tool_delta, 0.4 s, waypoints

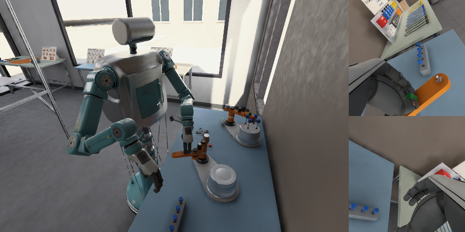R -100 537 409, 0 100 0, 70 0 -72, 59, tips 15 10 124, 21 84 125, 4 84 126. L 44 653 690, -6 100 -3, -14 2 99, 9, tips 15 -32 124, 21 -56 125, 4 -56 124. Base. Camera 852, -1 53 85, 100 3 0

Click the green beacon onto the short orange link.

R500501501500500500501t500499500i500500500m500500500 L500502504499499500491t503479493i499515494m500504499 B500501500
